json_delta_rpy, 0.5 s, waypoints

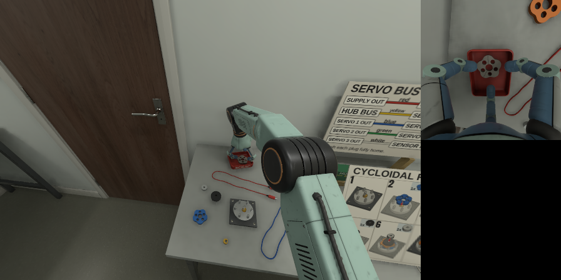R 623 131 43, 7 -21 -97, -97 23 -11, 55, tips 0 -35 137, 31 17 136, -31 18 137. Base. Camera 61 221 625, 74 10 -66, 13 -99 0

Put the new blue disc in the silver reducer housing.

{"arm": {"position": {"x": -163.3, "y": 87.3, "z": 7.6}, "rotation": {"roll": 6.5, "pitch": 0.7, "yaw": -14.8}, "grip": 0.39, "thumb": {"thumb_x": 0.0, "thumb_y": -0.6, "thumb_z": 0.3}, "index": {"index_x": 0.1, "index_y": 0.0, "index_z": 0.3}, "middle": {"middle_x": 1.0, "middle_y": 0.0, "middle_z": -1.0}}}
